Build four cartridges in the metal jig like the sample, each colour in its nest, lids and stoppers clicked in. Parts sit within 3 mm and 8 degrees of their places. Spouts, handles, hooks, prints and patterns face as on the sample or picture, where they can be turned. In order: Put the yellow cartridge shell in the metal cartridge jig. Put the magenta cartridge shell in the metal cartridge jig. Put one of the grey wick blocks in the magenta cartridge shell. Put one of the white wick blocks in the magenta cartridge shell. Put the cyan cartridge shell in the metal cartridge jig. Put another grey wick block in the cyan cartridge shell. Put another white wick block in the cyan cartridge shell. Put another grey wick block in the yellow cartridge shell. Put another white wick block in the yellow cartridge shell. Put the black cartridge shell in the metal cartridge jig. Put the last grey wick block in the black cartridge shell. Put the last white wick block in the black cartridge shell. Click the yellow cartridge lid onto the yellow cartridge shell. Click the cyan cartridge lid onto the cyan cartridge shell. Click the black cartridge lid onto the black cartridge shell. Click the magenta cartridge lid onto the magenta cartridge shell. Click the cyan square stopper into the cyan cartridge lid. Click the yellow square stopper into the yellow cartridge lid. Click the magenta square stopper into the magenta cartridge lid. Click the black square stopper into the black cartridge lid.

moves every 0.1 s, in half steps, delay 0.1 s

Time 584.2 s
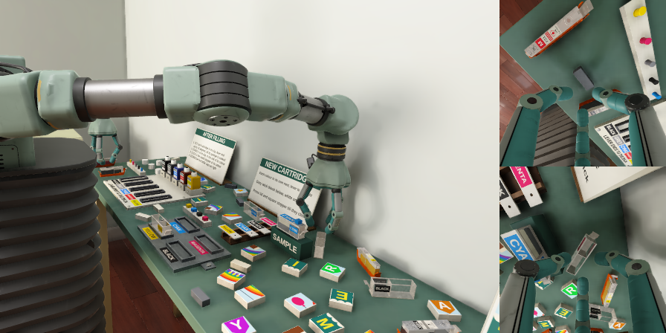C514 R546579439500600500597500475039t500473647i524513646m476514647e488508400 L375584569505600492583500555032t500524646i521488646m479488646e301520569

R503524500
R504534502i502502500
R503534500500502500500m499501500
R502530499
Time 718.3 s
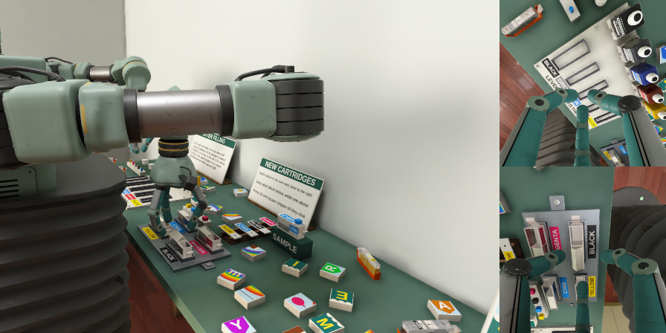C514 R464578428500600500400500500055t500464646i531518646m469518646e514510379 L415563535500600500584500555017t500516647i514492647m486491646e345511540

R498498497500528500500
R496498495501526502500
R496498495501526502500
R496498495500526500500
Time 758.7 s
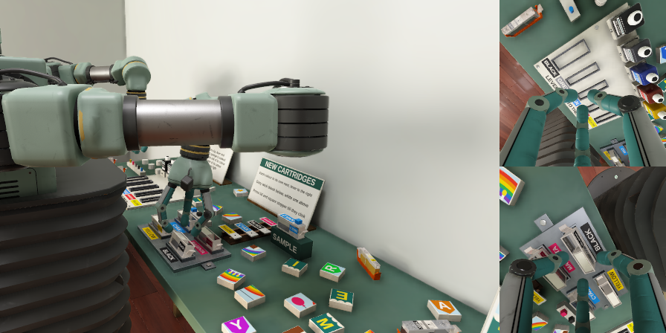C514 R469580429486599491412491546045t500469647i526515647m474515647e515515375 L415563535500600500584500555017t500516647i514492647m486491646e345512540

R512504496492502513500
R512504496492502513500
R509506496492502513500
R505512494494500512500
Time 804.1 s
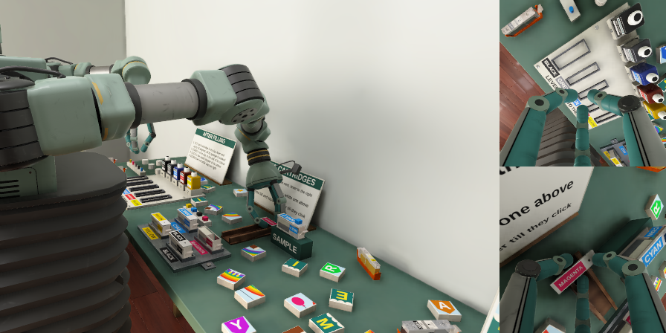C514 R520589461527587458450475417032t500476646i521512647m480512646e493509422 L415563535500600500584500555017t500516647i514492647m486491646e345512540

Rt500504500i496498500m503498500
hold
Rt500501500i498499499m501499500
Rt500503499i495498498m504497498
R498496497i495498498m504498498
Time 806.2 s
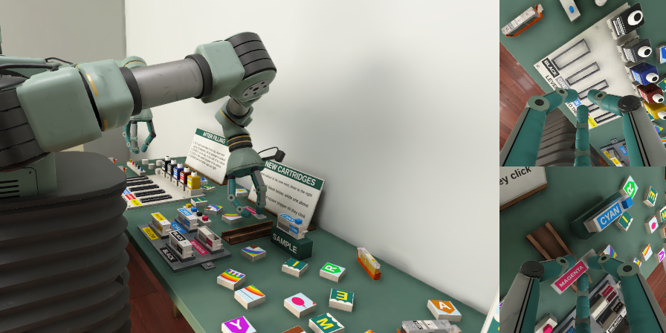C514 R506578450527587458450475417020t500480646i514508645m484510646e498496412 L415563535500600500584500555017t500516647i514492647m486491646e345512540

R407498429500502500500
R415498436e512506483
R434504449
R455508464
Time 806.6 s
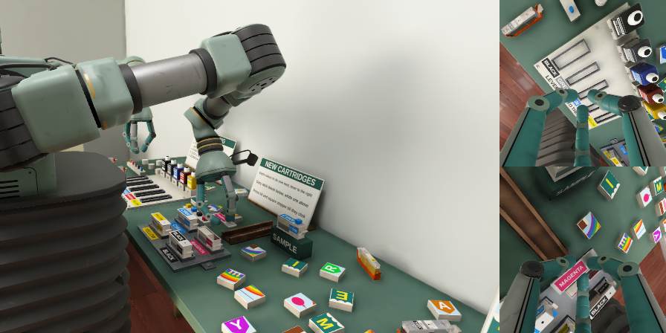C514 R489578438527587459449477417019t500480646i513507644m484509646e501494406 L415563535500600500584500555017t500516647i514492647m486491646e345512540

R477508480
hold
R498500497
hold
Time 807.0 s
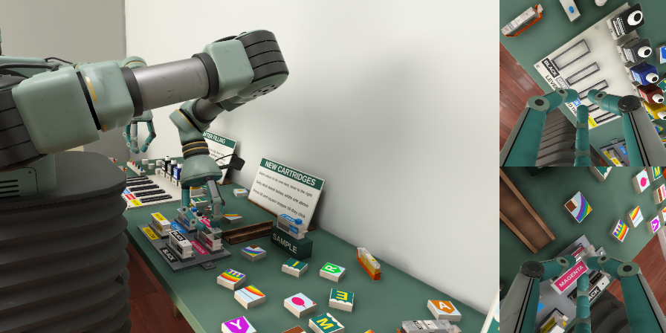C514 R483580433527587458448476418019t500480646i513507644m484509646e502496406 L415564535500600500584500555017t500516647i514492647m486491646e345512540

hold
R499502498
R499504498500496500500
R499510498
R499514498499496498500
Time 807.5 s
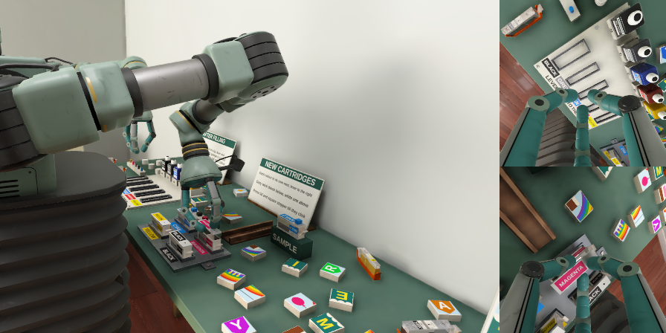C514 R483581434527587458449476417019t500480646i513507644m484509646e502496406 L415563535500600500584500555017t500516647i514492647m486491646e345512540

R498514497
R498510497502498499500
R499506496
R500502497m501497499
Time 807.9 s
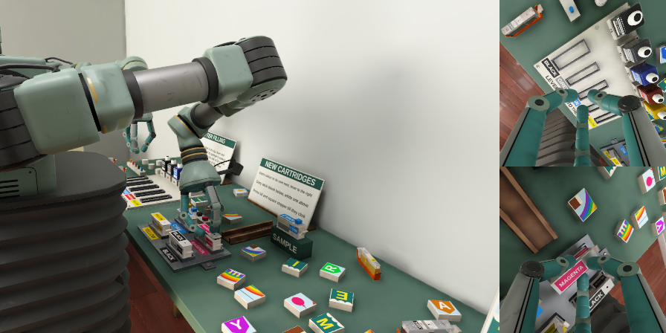C514 R483583434528587459450476416019t500480646i513507644m484509646e501498407 L415564535500600500584500555017t500516647i514492647m486491646e345512540

R500500497500500500500t500501500m500499500
Rt500499500i501500500m499500500
Rt500497500i502501500m498501500
Rt500496500i504502500m497502500
Rt500495500i504503500m496502500
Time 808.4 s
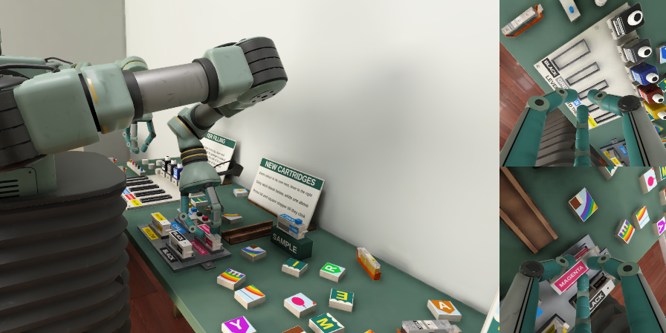C514 R483584434528587459451476416022t500479646i514508644m483510646e502498407 L415563535500600500584500555017t500516647i514492647m486491646e345512540

Rt500496500i506504501m495503500
Ri506504502
hold
Rt500499500i503502501
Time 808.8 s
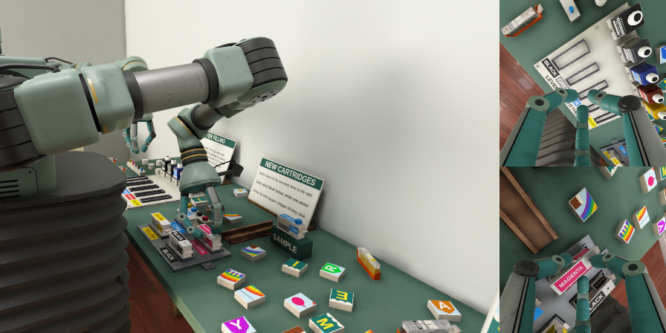C514 R483584434528587459451476416033t500474646i520511645m479513646e502498407 L415563535500600500584500555017t500516647i514492647m486491646e345512540

hold
hold
R499494498
R499484498503504500500
R499476498505506504500
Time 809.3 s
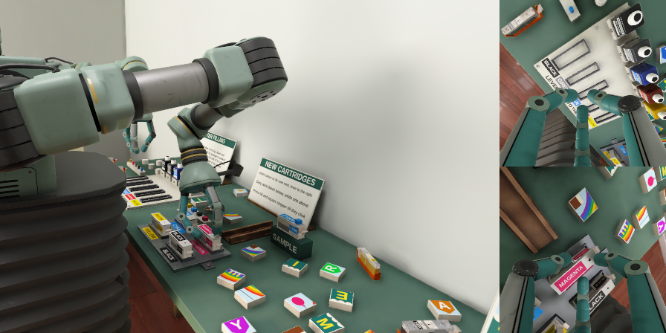C514 R483583434528587459451476416036t500473646i523513646m478513646e502498407 L415563535500600500584500555017t500516647i514492647m486491646e345512540

R500478497510514507500
R502488496516518511500t500504500i497498500m502498500
R502494496521522512500m503498500
R500498497523524510500t500504500i497498500
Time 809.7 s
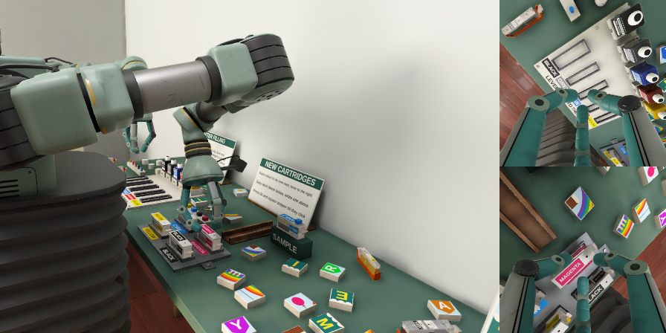C514 R483581434521591463444480419034t500475646i522512646m478513646e504497402 L415563535500600500584500555017t500516647i514492647m486491646e345512540

R498496497523524510500t500504500i496498500m503498500
R499498498523524510500t500504500m503498500
R500496497524524509500t500504500i497498500m503498500
R499498496524524509500t500504500i496498500m503498500
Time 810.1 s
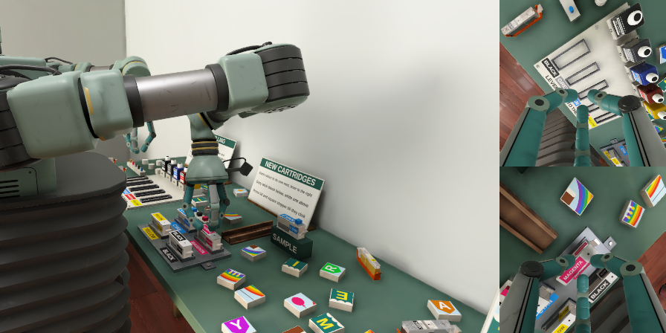C514 R483581434510596474434487426025t500480646i518510646m482510646e509501392 L415563535500600500584500555017t500516647i514492647m486491646e345512540

R499496496523524508500t500504500m503498500
R498498497523524508500t500504500i496498500m503498500
R499498498524524505500t500504500i496498500m503498500
R498498497522524503500t500504500i496498500m504498500
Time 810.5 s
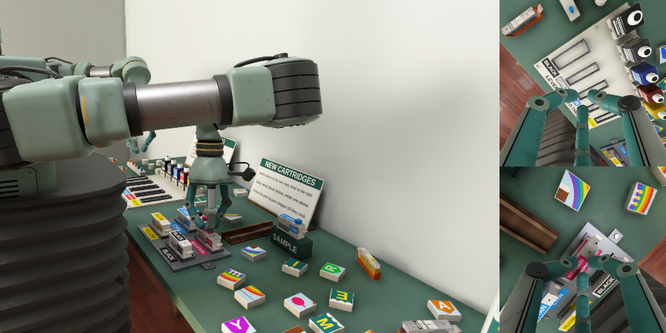C514 R482581434502599488424494436016t500485646i514508646m485508646e513505382 L415563535500600500584500555017t500516647i514492647m486491646e345512540

R498498497520518503500t500504500i496498500
R499498496514514502500t500504500i496498500m504498500
R499498498508508501500t500504500i496497500m504498500
Rt500504500i496497500m504498500
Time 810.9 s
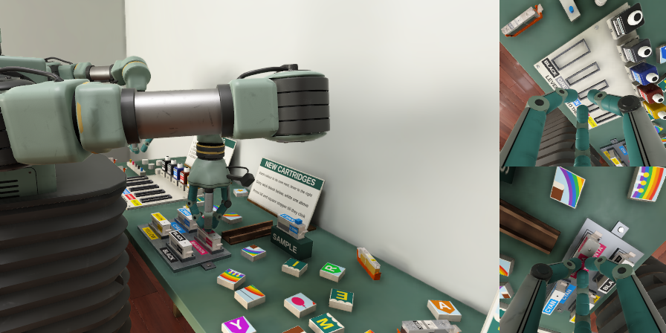C514 R482581435500600499417499445005t500490646i509505647m489506646e515510374 L415563535500600500584500555017t500516647i514492647m486491646e345512540

Rt500505500i496497500m504498500
Ri496497500m504498500
Rt500504500m504498500
Rt500502499i497498498m501499499
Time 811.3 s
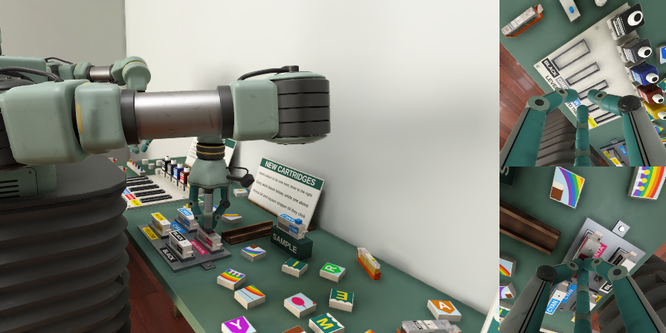C514 R482581435500600500416500445000t500493648i507504648m492505647e515510374 L415564535500600500584500555017t500516647i514492647m486491646e345512540

R499506496t500506497i493496496m505497497
R499514496m506496497
R499522496
R500522497
R500530497t500513494i485490491m514492491
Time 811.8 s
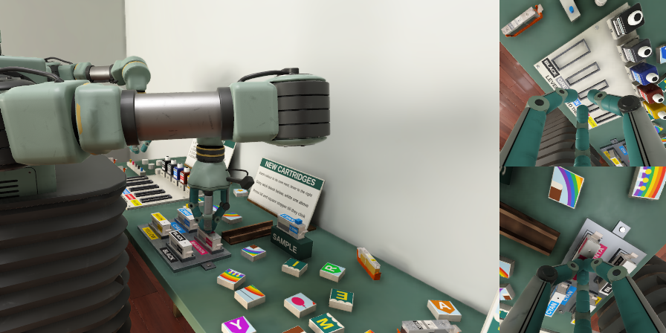C514 R482582435500600500416500445000t500494647i506504647m493504647e515511374 L415563535500600500584500555017t500516647i514492647m486491646e345512540

R500536497t500520488i476485482m523486483
R500536497t500523485i472483477m526484478
Ri473483478m526484479
Rt500521486
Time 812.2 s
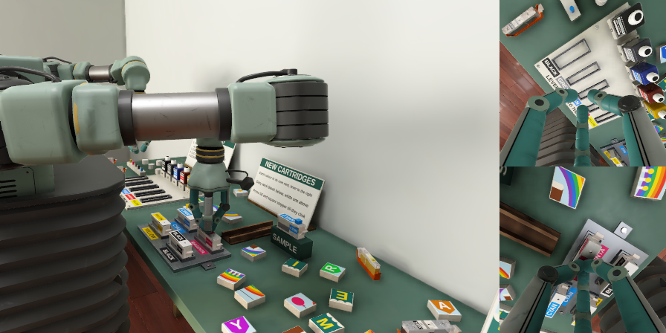C514 R482582435501600501416501445000t500496646i505504646m494504646e515511374 L415563535500600500584500555017t500516647i514492647m486491646e345512540

hold
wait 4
R496514495m525484480
R496496498
R493484508
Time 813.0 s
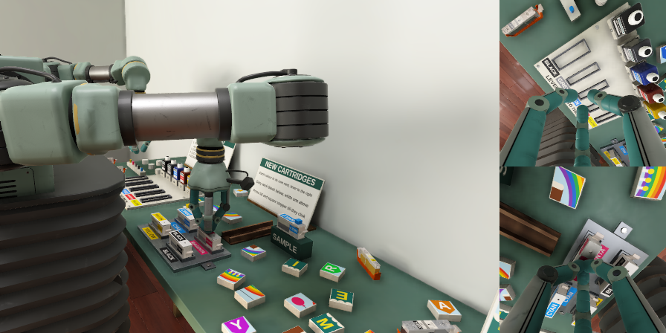C514 R482582435500600500416500445000t500496646i505504646m494504646e515511374 L415564535500600500584500555017t500516647i514492647m486491646e345512540

R488478524
R478480551
R470488577
R466496598
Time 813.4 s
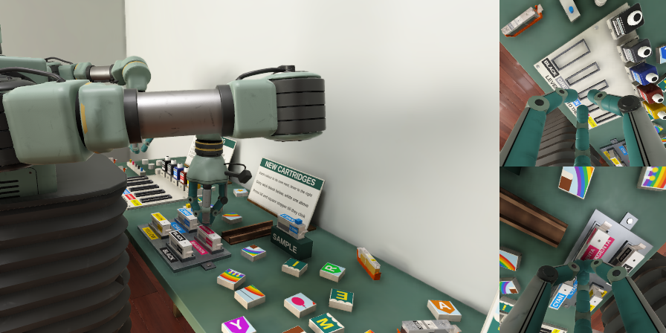C514 R480580441500600500416500445000t500495646i505504646m494504646e514509379 L415563535500600500584500555017t500516647i514492647m486491646e345512540

R465498606t500521487i474483479m525485480
R464498609t500513492i482488486m517489487
R463498608t500497498i499498496m502498496
R464498602t500486500i511505500m490505500
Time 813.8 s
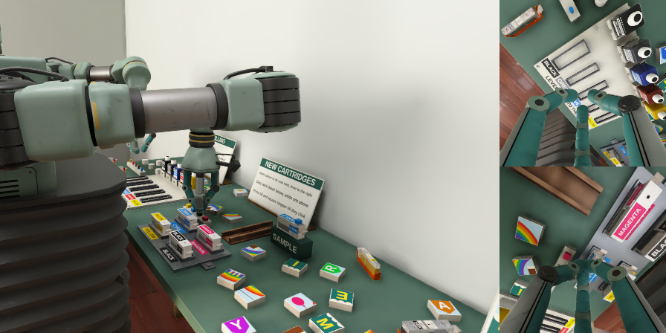C514 R474580461500600499417499445000t500495647i505504647m494504646e509510397 L415564535500600500584500555017t500516647i514492647m486491646e345512540

R467500592t500486500i513507501m489507501
R476506568503498500500i511507502
R484514542i506504501
R493512518i502501500m498501500
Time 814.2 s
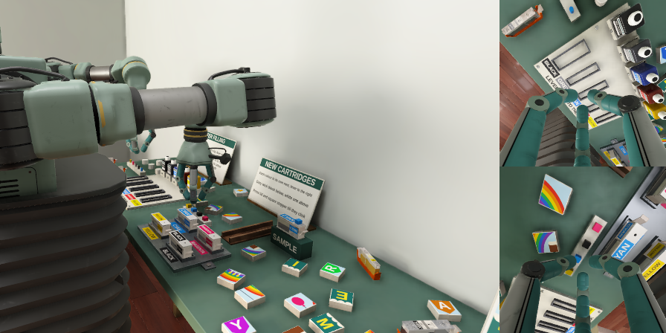C514 R468581477499600499417499444023t500480646i517510647m483510647e499512414 L415564535500600500584500555017t500516647i514492647m486491646e345511540

hold
hold
hold
R499498498
R499500498
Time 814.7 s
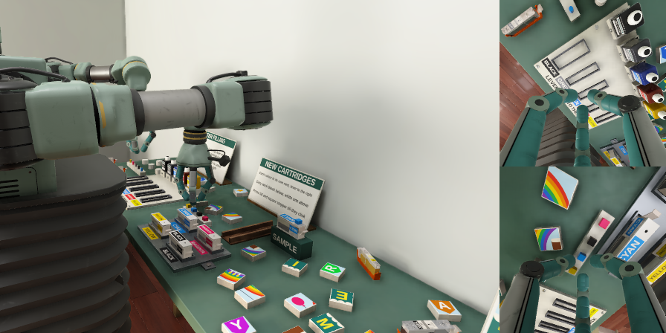C514 R468582478499600500417499444024t500480646i517510647m483510646e499512415 L415563535500600500584500555017t500516647i514492647m486491646e345511540

R499512498500502500500
R499522498
R498530497
R500528497502502499500
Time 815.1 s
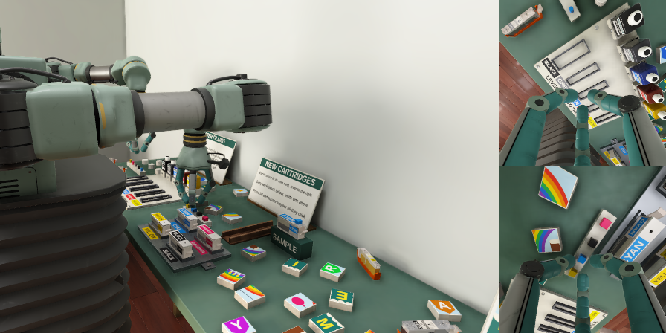C514 R467585478499600500416499445024t500480646i517510647m483510646e498514415 L415563535500600500584500555017t500516647i514492647m486491646e345511540

R500520497
hold
hold
hold
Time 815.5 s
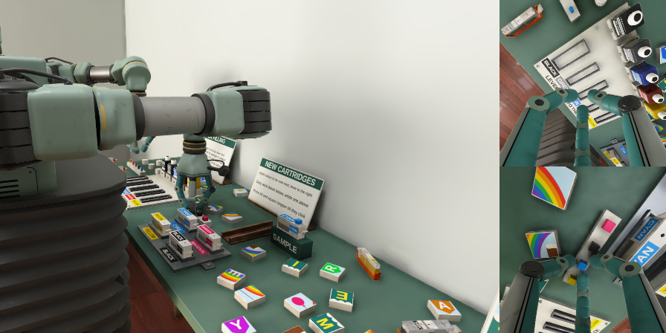C514 R468588478500600500416500446024t500480646i517510647m483510646e498517416 L415563535500600500584500555017t500516647i514492647m486491646e345511540

Rt500505500i495497500m504498500
hold
Rm504498500
Ri497498499m502499499
Rt500503499i496498498m504498498
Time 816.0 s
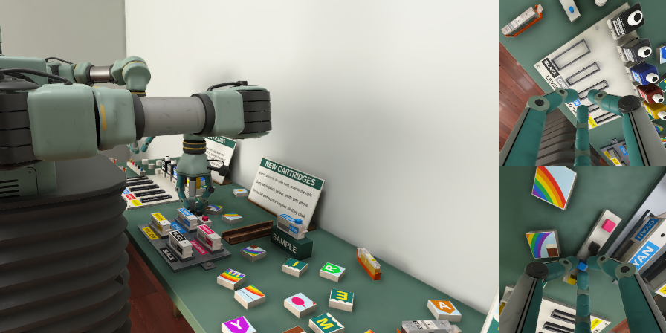C514 R468588478500600500416500446015t500484646i513508647m486508646e498517416 L415563535500600500584500555017t500516647i514492647m486491646e345511540

Rt500501499i498498499m502499499
Rt500502499i497498498m503498499
hold
R498492497
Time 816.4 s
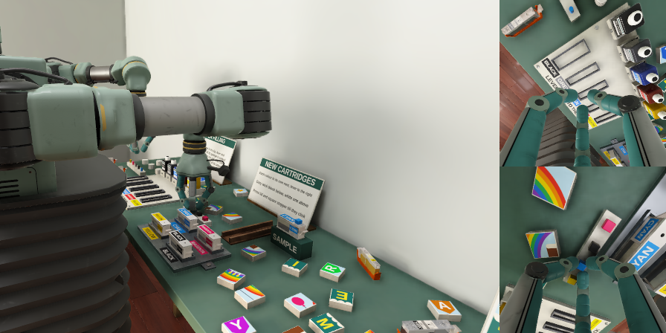C514 R468588478500600500416500446012t500485646i512507646m488507646e499517415 L415563535500600500584500555017t500516647i514492647m486491646e345511540

R498482497i498499499
R499470498
R500462497
R500466497
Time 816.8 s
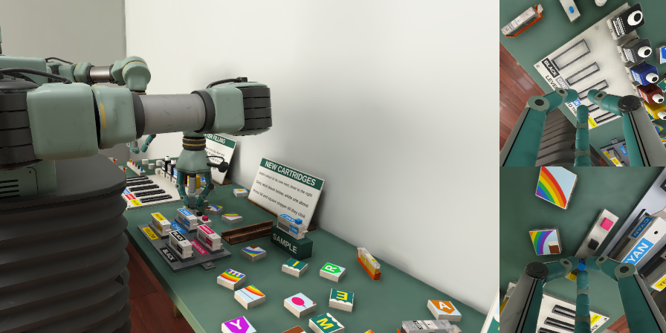C514 R467585478500600501416500446012t500485646i512507646m488507646e499515415 L415563535500600500584500555017t500516647i514492647m486491646e345511540

hold
hold
hold
R500484490
R500470477500498500500
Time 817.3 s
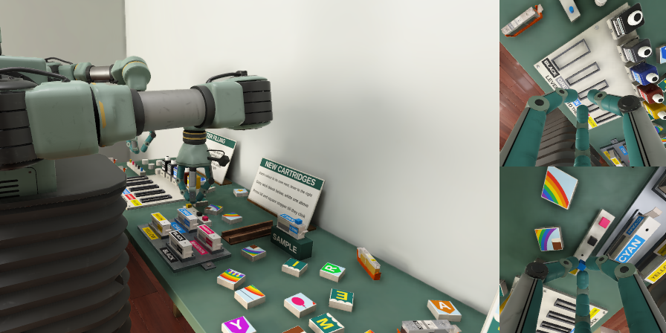C514 R468582478500600501416500446012t500485646i512507646m488507646e499512415 L415563535500600500584500555017t500516647i514492647m486491646e345511540

R502470446
R505482416501496502500
R508494397502496503500
R508494397504496502500
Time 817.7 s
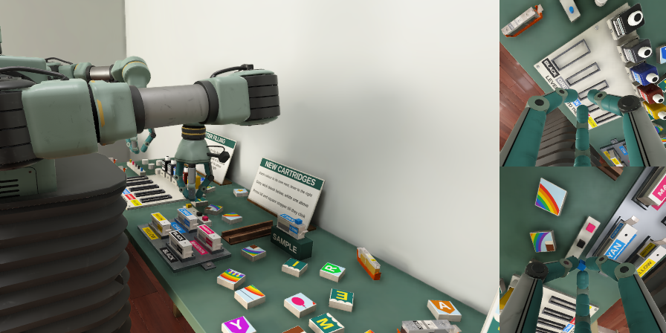C514 R468578468499600501417500444012t500485646i512507646m488507646e505509405 L415564535500600500584500555017t500516647i514492647m486491646e345511540

R505496414504496502500
R502496436
R501498464
hold
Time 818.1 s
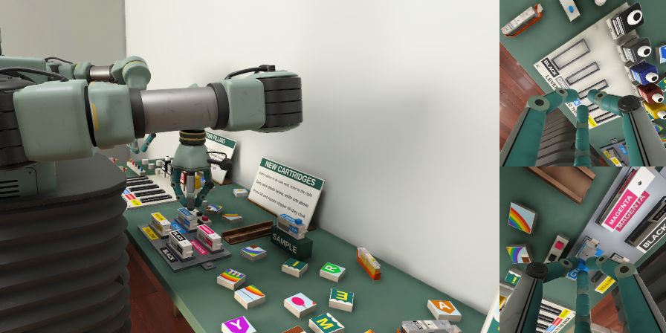C514 R469578455498600503418501443012t500485646i512507646m488507646e509510395 L415563535500600500584500555017t500516647i514492647m486491646e345512540

hold
hold
hold
R500502497500498500500
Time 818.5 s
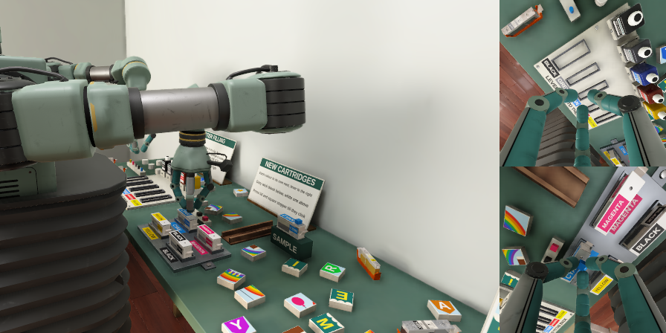C514 R469578453498600503418500443012t500485646i512507646m488507646e510510394 L415564535500600500584500555017t500516647i514492647m486491646e345512540

R500508497502496499500
R500514497
R500516497
R499514498
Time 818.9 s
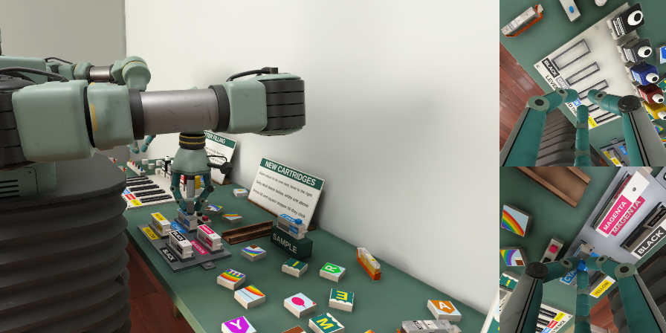C514 R470580453499600503419501441012t500485646i512507646m488507646e510510394 L415563535500600500584500555017t500516647i514492647m486491646e345512540

R499510498501500502500
R499504498
R500502497
hold
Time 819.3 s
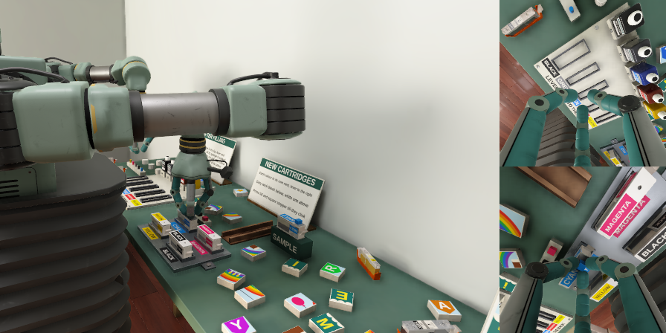C514 R469582453498600504419501441012t500485646i512507646m487507646e510512394 L415563535500600500584500555017t500516647i514492647m486491646e345512540

hold
hold
Rt500501500i499500500m502499499
Rt500501500i499500500m501500500
Rt500498500i501501500m499501500
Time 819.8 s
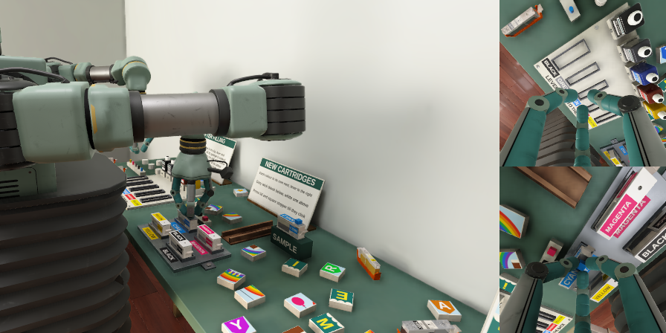C514 R470582453498600504419501441012t500485646i512507646m487507646e510513394 L415563535500600500584500555017t500516647i514492647m486491646e345512540

Rt500497500i503501500m497502500
Rt500495500i504502500m496502500
Ri504502500m496502500
Rt500497500i504502500m497502500
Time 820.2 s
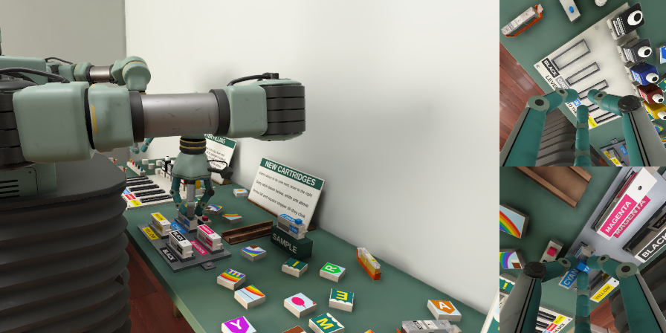C514 R470582453498600504419501441019t500481646i515508646m485509646e510513394 L415563535500600500584500555017t500516647i514492647m486491646e345512540

Rt500498500i503502500m498501500
hold
hold
R499490498499500498500
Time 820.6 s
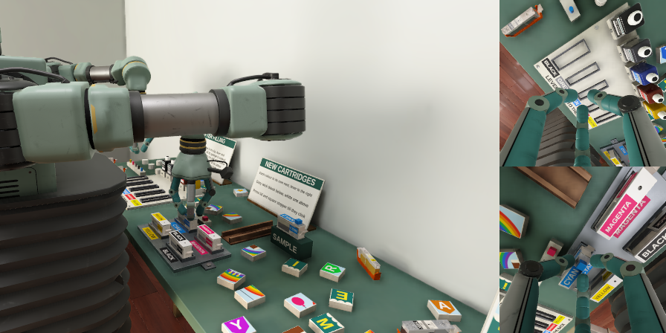C514 R470582453498600504419501441025t500479646i518510646m482510646e510513394 L415563535500600500584500555017t500516647i514492647m486491646e345512540

R500478500493500498500m499501500
R500474500492500496500
R500480500
hold
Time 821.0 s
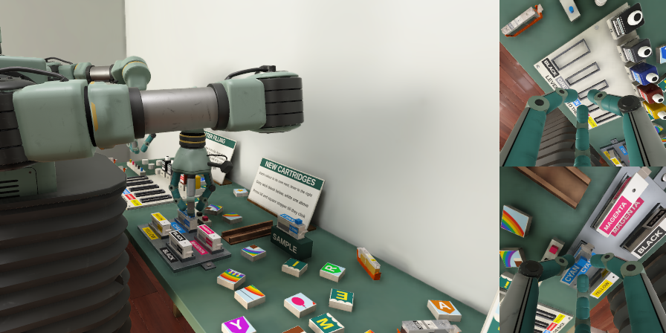C514 R470579454500600500419500441026t500479646i518510646m482511646e509510395 L415563535500600500584500555017t500516647i514492647m486491646e345512540

hold
hold
Rt500503500i497499500m503498500
Rt500504500i497498500
Rt500504500
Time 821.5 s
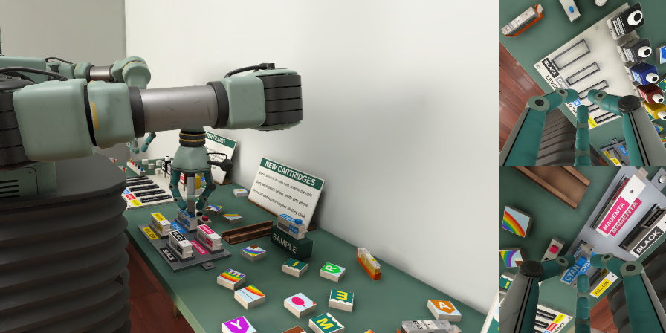C514 R470578454500600500419500441024t500480646i517510646m482510646e509509396 L415563535500600500584500555017t500516647i514492647m486491646e345512540

Rt500504500i497498500m503498500
Rt500504500i497498500m503498500
Rt500504500i497498500m503498500
Rt500504500i497498500m504498500
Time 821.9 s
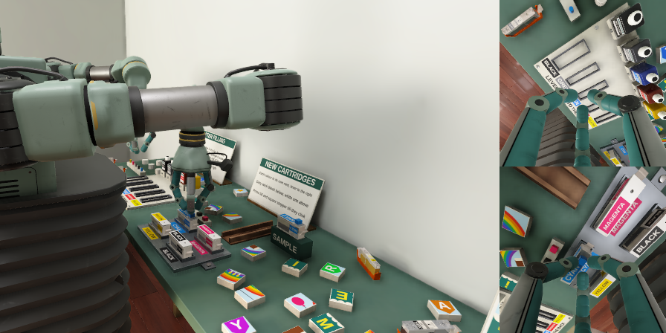C514 R470578454500600500419500441015t500485646i514508646m486508646e509509396 L415563535500600500584500555017t500516647i514492647m486491646e345512540

Rt500504500i496498500m504498500
Rt500504500m504498500
Rt500504500i496498500m504498500
Rt500504500i496498500m504498500
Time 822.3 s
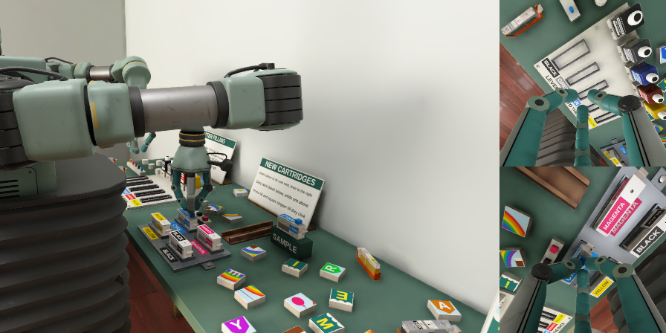C514 R470578454500600500419500441006t500490646i510506646m490506646e509509396 L415563535500600500584500555017t500516647i514492647m486491646e345512540

Rt500504500i496498500m504498500
Rt500504500i496498500m504497500
Ri496497500m504497500
Rt500504498i495497497m505497497
R499506498t500505497i494496496m506496496
